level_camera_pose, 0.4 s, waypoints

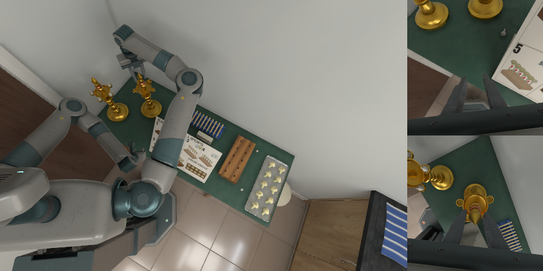R -267 860 631, 0 100 0, 88 0 48, 40. L -300 1141 302, -7 87 49, 99 0 13, 39. Base. Camera 1227, 8 94 34, 100 -9 0
R433715408500600500588500548040 L425785326493587549599500513039 B500500500

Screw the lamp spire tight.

R433715408500600500586500552000
